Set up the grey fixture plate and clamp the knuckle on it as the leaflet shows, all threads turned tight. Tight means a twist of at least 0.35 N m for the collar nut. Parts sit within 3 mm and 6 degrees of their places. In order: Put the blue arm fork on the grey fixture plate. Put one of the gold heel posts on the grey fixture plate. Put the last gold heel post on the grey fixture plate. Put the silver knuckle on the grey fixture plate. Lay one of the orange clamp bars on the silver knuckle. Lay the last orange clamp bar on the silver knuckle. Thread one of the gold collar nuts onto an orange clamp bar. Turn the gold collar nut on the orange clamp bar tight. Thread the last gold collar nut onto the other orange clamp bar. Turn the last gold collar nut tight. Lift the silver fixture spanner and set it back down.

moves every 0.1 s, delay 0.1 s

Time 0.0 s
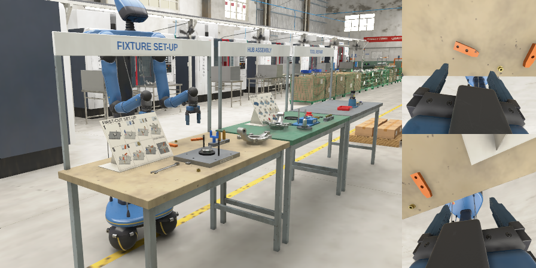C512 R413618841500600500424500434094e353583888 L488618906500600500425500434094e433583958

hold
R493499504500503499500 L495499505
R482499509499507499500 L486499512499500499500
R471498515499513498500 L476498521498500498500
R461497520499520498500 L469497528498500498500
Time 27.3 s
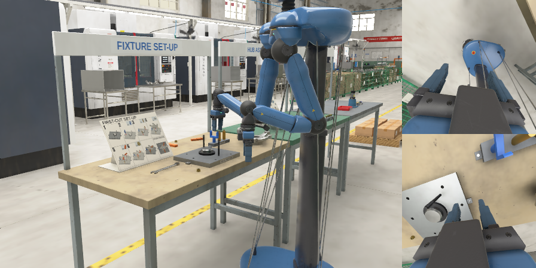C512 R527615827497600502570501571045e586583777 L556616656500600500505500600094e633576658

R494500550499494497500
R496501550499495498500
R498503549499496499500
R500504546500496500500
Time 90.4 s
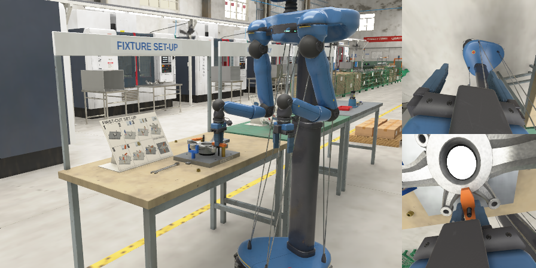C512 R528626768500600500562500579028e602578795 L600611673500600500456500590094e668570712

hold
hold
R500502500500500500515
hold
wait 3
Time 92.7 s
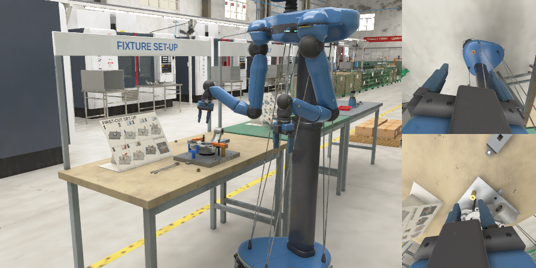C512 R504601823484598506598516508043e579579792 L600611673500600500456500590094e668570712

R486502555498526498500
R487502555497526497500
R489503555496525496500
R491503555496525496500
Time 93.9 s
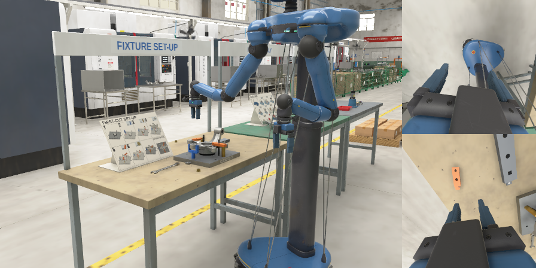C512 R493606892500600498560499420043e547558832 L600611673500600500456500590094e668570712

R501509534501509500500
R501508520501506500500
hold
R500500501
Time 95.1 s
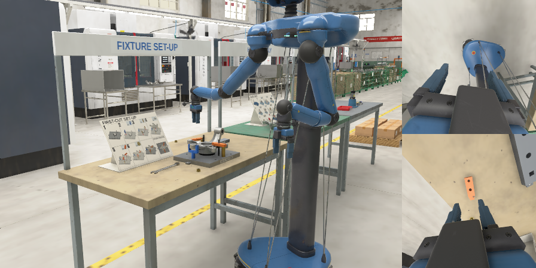C512 R493619905500600499549499413043e543556843 L600620673500600500456500590094e668579712

R500522500e501522500 L500522500e500521500
R500521500e501522500 L501521500e500521500
R500521500e501522500 L500521500e500521500
R500520500e501522500 L500521500e500521500
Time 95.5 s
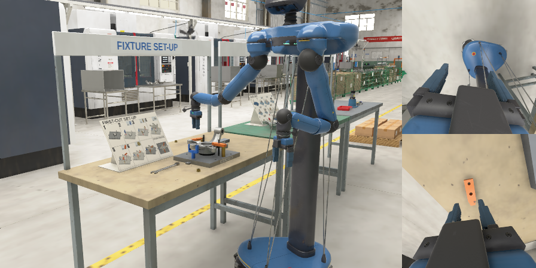C512 R493629905500600499549499413043e543565843 L600630673500600500456500590094e668588712

R500517500e501522499 L500517500e499521499
R500511500e501518499 L500510500e499517499
hold
hold
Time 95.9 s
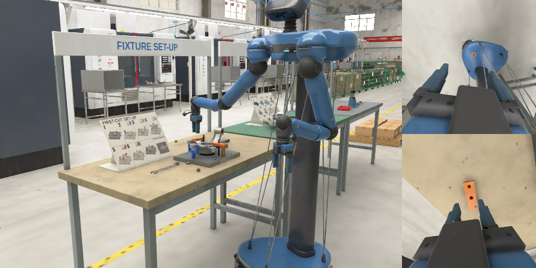C512 R493635905500600500549499413043e543572843 L600635673500600500456500590094e668595712

hold
hold
hold
R502510497500500500503
R503519495
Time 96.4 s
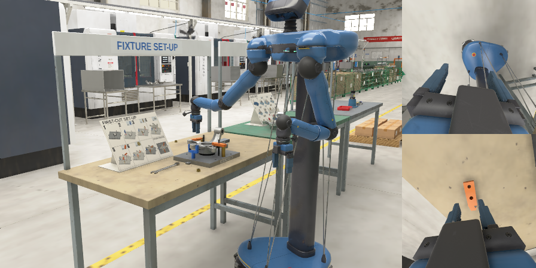C512 R493635905500600500549500413043e543573843 L600635673500600500456500590094e668595712

R503522496
R501520498
R500518500
R500515500
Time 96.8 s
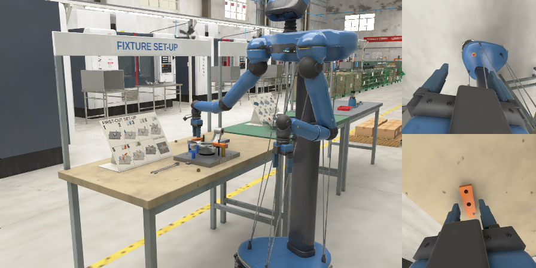C512 R494644903500600499549499413046e544573842 L600635673500600500456500590094e668595712

R501508500
hold
R500500500
hold
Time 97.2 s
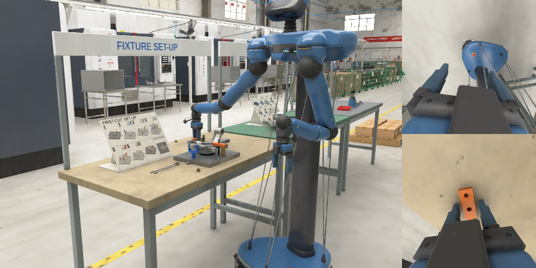C512 R494648903500600499549499413046e543572843 L600635673500600500456500590094e668595712

R500500500500500501460
R500500500500500501460
R500500500500500500460
hold
R500499500501500500461
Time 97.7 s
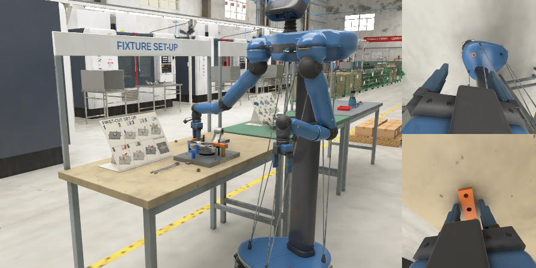C512 R494648903500600499549500413032e543573843 L600635673500600500456500590094e668595712

hold
R501498499
R503491496500499500500
R507482490500497500500
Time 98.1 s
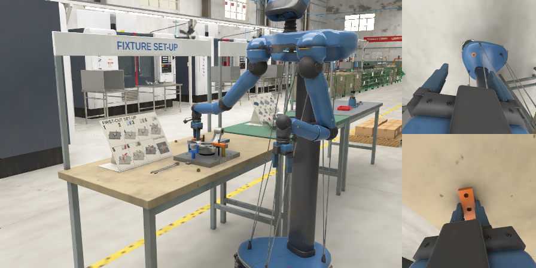C512 R495647903500600500550500413028e545575841 L600635673500600500456500590094e668595712

R513481478500494500500
R519484467500491500500
R521487459499488499500
R519488454499485499500
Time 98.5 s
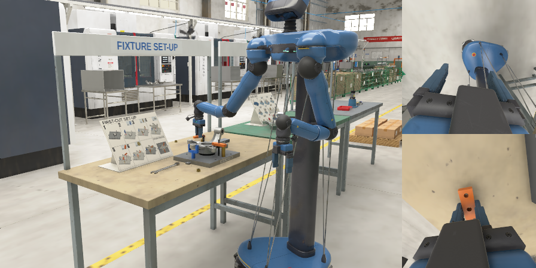C512 R501640892499600501559501419028e554588828 L600635673500600500456500590094e668595712

R516490451500483500500
R512492449500482500500
R508493447499482500500
R504494447500482500500
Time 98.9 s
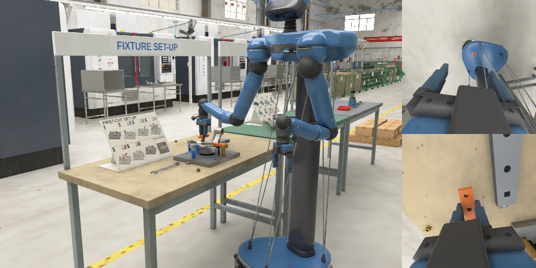C512 R507636870499600501578501437028e563598812 L600635673500600500456500590094e668595712

R499496447501482501500
R495499447501483501500
R491503449500484500500
R488508452499486499500
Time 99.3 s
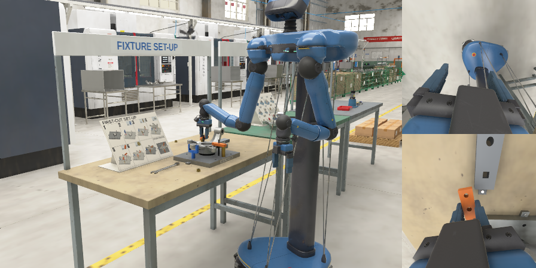C512 R507635847498600502592503460028e570602800 L600635673500600500456500590094e668595712

R489513464498490499500
R492517479498493499500
R496513490
hold
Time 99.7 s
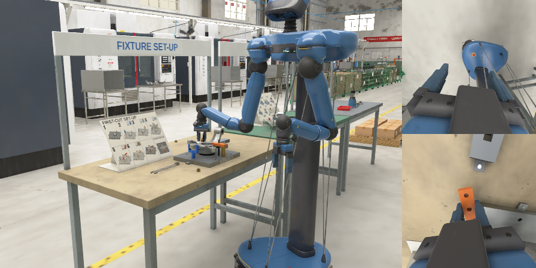C512 R503641833500600500596500473028e571602797 L600635673500600500456500590094e668595712

R500500500500500500500
hold
hold
hold
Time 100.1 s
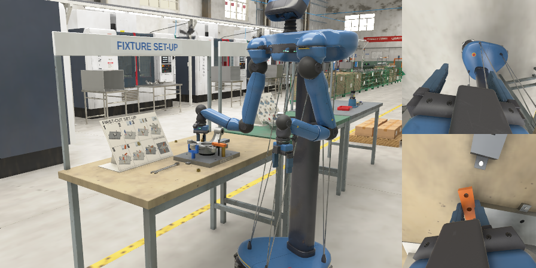C512 R503641833499600500596501473028e571602797 L600635673500600500456500590094e668595712

R500498500 L500499500
R500493500e500495500 L500495500e500494500
R501486500e500487500 L501487500e500486500
R501479499e500481500 L501480500e500481500
R501474499e499480500 L501475500e499480499
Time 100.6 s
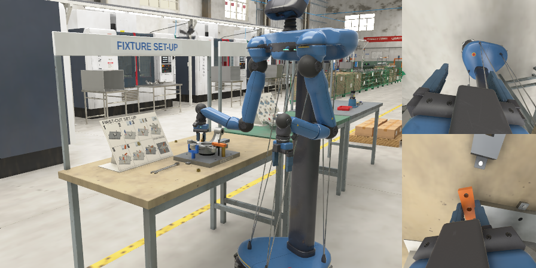C512 R502637833500600500596500473028e571597797 L600631673500600500456500590094e668590712

R500475500e498479501 L500476500e499481499
R500477500e499480501 L500479500e499480500
R500480500e500480500 L500481500e500480500
R500480500e500480500 L500481500e500480500
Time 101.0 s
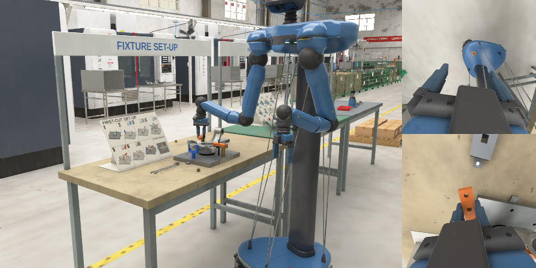C512 R503627833499600500596501473028e571588797 L600621673500600500456500590094e667581711

R500480500e500480500 L500480500e500480500
R500479500e500480500 L501480499e500480500
R500482500e501480500 L501483499e501480501
R500489500e501484499 L500490500e502483501
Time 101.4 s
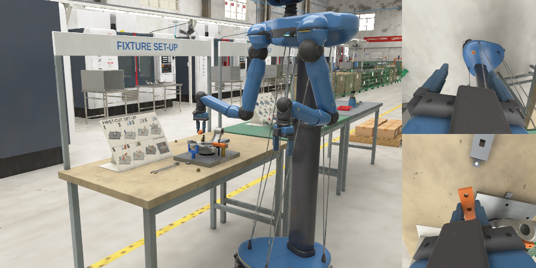C512 R502618833499600500596501473028e571579797 L600612673500600500456500590094e667572712

hold
hold
hold
hold
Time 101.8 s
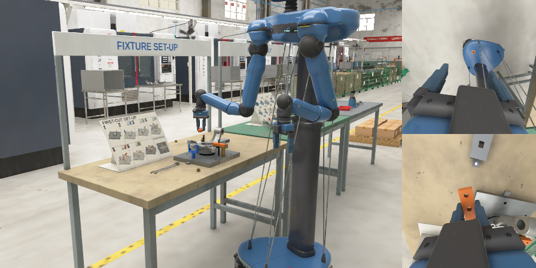C512 R502617833500600500596500473028e571577797 L600611673500600500456500590094e668570712

hold
R502493490500497500500
R503488478500493500500
R504484469501488502500
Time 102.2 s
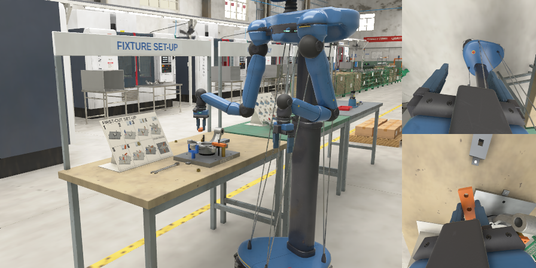C512 R503614829499600500598501478028e573578796 L600611673500600500456500590094e668570712

R504483462502483505500
R504485458502481505500
R504489458501481504500
R504499465500483501500
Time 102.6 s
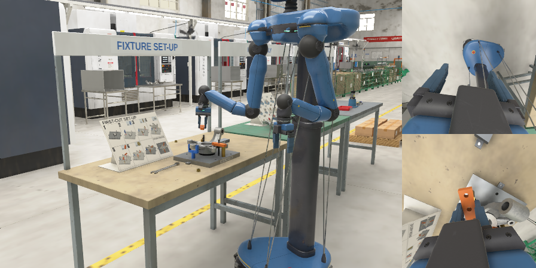C512 R505608811492600502600508506028e581579791 L600611673500600500456500590094e668570712

R504509474499487497500
R503514485499492494500
R502514493499496494500
R501508498499498496500
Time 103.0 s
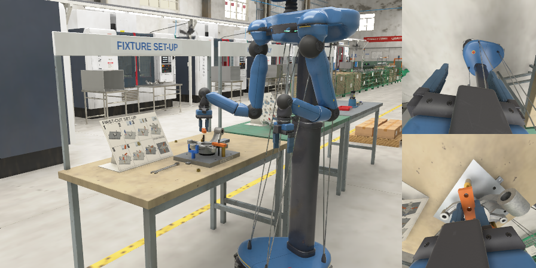C512 R506613803498600501598502519028e582579790 L600611673500600500456500590094e668570712

hold
hold
hold
R501501500
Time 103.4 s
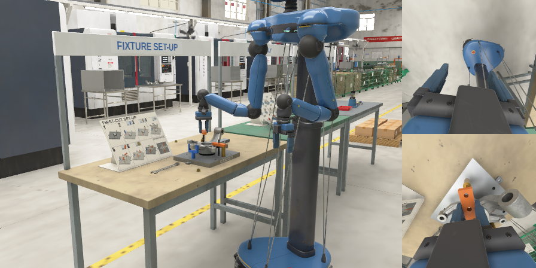C512 R506614803500600500598500520028e581579790 L600611673500600500456500590094e668570712

R500503500
R500505500
R500506500
R501508499500500501500
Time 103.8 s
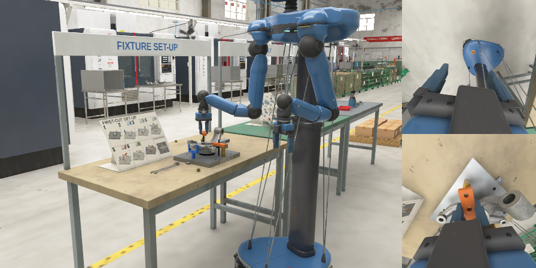C512 R506617803500600500598500520028e582579790 L600611673500600500456500590094e668570712

R501510499
R501511500
R500511500
R500511500
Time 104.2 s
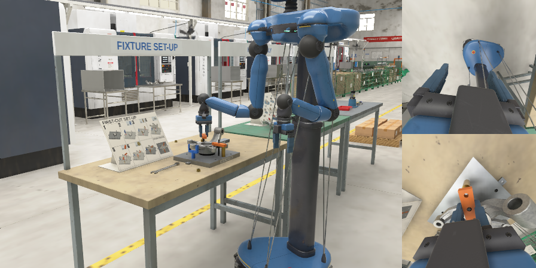C512 R506622803500600500598500520028e584579790 L600611673500600500456500590094e668570712

R500511500
R500508500
R500504500
R500501500
